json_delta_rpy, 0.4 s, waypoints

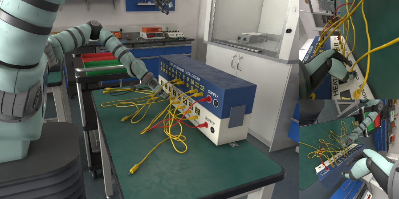R 504 -98 452, 45 -38 -80, 0 90 -43, 9, tips 13 24 104, 13 54 105, 5 37 63. L 615 141 52, 66 3 -75, -11 99 -5, 11, tips 13 -23 104, 13 -56 105, 5 -36 62. Base. Camera 218 -733 458, 31 87 -39, 94 -34 -1

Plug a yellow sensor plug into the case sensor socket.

{"right": {"position": {"x": -0.4, "y": 0.1, "z": 0.2}, "rotation": {"roll": 0.0, "pitch": -0.1, "yaw": 0.0}, "thumb": {"thumb_x": 0.4, "thumb_y": 0.0, "thumb_z": 0.0}, "index": {"index_x": -0.9, "index_y": 1.0, "index_z": 0.1}, "middle": {"middle_x": -0.1, "middle_y": 0.0, "middle_z": 0.1}}, "left": {"position": {"x": 0.0, "y": -0.1, "z": 0.0}, "grip": 0.04, "thumb": {"thumb_x": 0.0, "thumb_y": -5.0, "thumb_z": 0.0}, "index": {"index_x": 0.0, "index_y": 5.4, "index_z": 0.1}, "middle": {"middle_x": 0.3, "middle_y": 0.1, "middle_z": 0.0}}, "base": {"forward": 0.0, "left": 0.1, "turn_left": 0.0}}
